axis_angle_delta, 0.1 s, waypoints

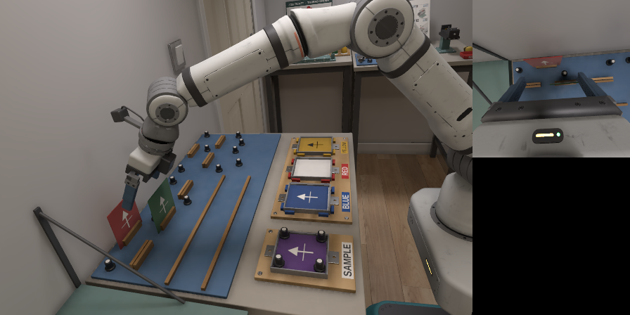R 776 161 136, 50 -3 -86, -6 -100 0, 107. Base. Camera 403 676 506, 25 -84 -48, -97 -21 -13

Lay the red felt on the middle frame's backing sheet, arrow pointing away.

position: 1.9 1.4 -0.2; rotation: -0.07 -1.00 0.00 4.3
base: 0.1 0.0 0.0
